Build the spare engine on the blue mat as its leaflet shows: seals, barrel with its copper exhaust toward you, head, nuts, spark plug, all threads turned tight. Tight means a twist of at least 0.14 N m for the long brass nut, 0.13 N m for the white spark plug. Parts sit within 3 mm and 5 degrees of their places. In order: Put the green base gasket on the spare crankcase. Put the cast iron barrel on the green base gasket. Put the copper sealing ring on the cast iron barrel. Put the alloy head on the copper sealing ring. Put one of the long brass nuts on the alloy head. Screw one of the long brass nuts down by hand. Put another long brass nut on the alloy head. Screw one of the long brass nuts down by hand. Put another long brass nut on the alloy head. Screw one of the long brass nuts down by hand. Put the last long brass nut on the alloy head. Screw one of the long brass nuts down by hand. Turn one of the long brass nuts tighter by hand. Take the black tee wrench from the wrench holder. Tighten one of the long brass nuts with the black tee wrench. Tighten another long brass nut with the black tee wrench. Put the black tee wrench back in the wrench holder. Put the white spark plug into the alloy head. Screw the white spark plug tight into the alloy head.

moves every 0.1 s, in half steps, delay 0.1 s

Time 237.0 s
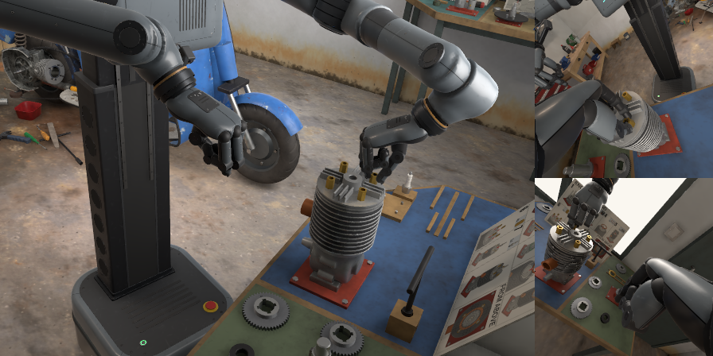C534 R494616429512599493588486455000t524544581i523547624m506544575r487541567e379554441 L561630455499600499598501481000t516464623i524443625m506455563r486457556e543577523

Lt507479492i498519491
Lt507485495i499514494r500499499
L498494501
hold
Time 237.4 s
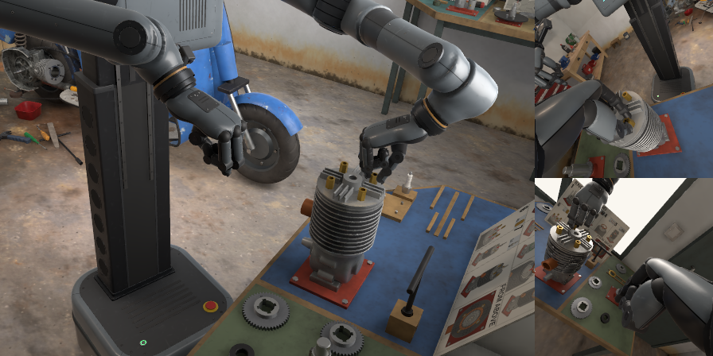C534 R494617428512599494588486454000t524544581i523547624m506544575r487541567e379554441 L561630455499600500598501481000t517465624i524442625m506455563r486457556e543577523

L498494501t505483494i499516493r500501501
Lt504484494i499514494
L498494501500502500500t504483494i499516493
Lt503486495i499513495
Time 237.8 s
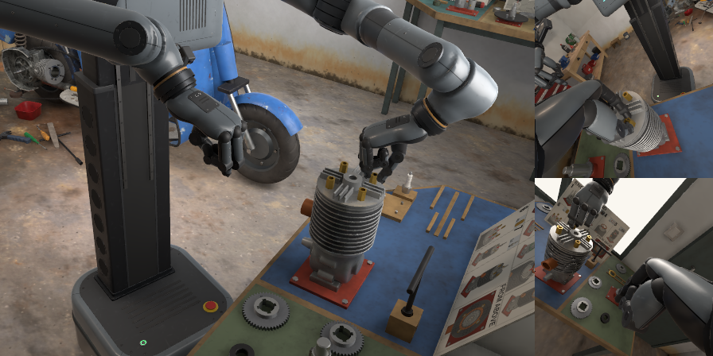C534 R494617428512599494588486454000t524544581i523547624m506544575r487541567e379554441 L561630455499600500598501481000t518465624i524442625m506455563r486457556e543576522

Lt501495499i499505499
Lt500501500i500499500
Lt500501500i500499500
Lt500502500i500498500
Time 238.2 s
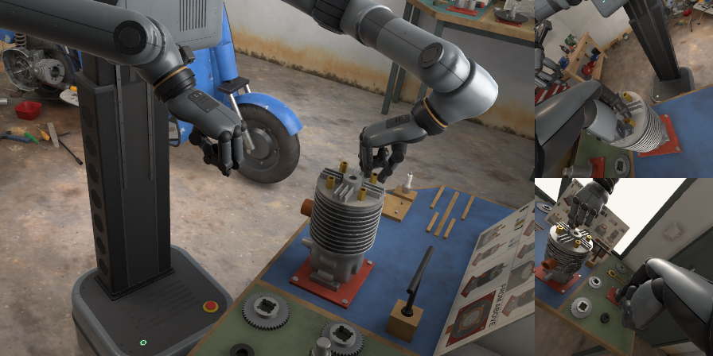C534 R494616429512599494588486454000t524544581i523547624m506544575r487541567e379554441 L561629455499600500598501480003t517467624i525441625m506455563r486457557e542576522

Li500498500
Lt501503500i500496500
hold
hold
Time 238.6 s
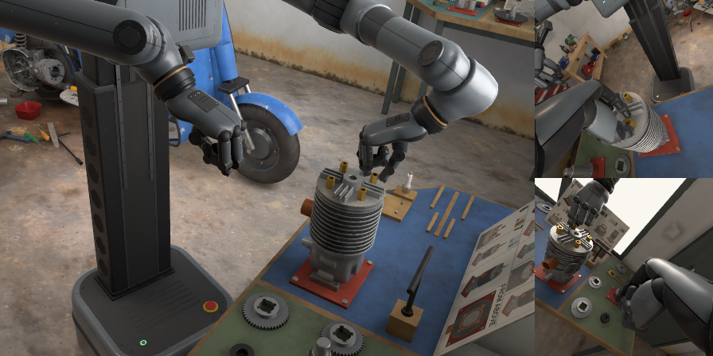C534 R494617429512599494588486455000t524544581i523547624m506544575r487541567e379554441 L561629455499600500598501480007t518470624i525439625m506455563r486457557e542576522

Li500497500
Li500496500
L498494501
L500488500500494500500e512492513
L503486500500462500500m500500501r500500501e551490554
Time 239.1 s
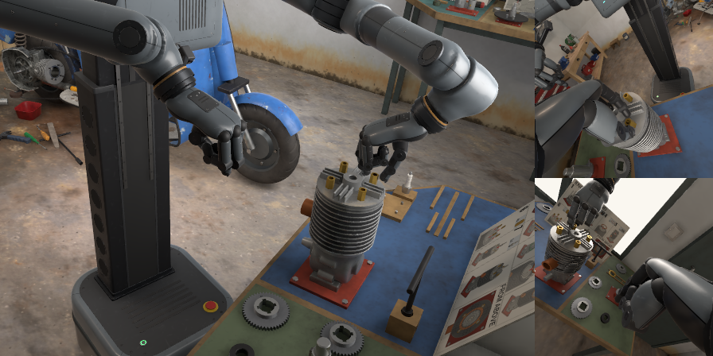C534 R494617429512599494588486455000t524544581i523547624m506544575r487541567e379554441 L561628455499600500598501481009t518471624i525436625m506455563r486457557e544575523

L502484503502430499500t499500499i500501500m500501505r500501505
L502488506502412499500i500502500m500502507r500501505
L504490505498404501500t499500500m500502508r500501505
L502492503498402501500m500500506r500501505
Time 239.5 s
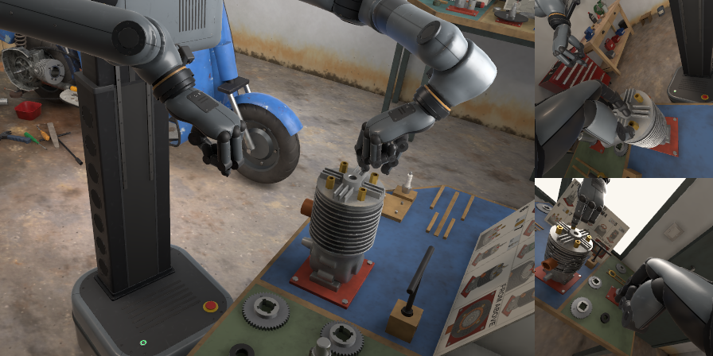C534 R494616429512599494588486455000t524544581i523547624m506544575r487541567e379554441 L562626455501600501594499534008t517471623i525436625m506457569r487458561e559576545

L500492500497400500500m500499504r500501505
L500494500497402500500m500499503
L500496503497406500500
L501498504497410500500
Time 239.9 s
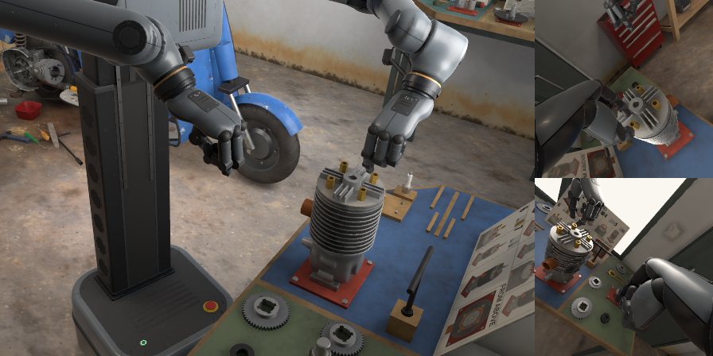C534 R494616429512599494588486455000t524544581i523547624m506544575r487541567e379554441 L562624455501600501546499589008t517471624i525437625m506456574r487460566e565574564

L501498502497412500500e504498539
L500498500499412498500e500526517
L498500501499406498500
L500498500498414497500
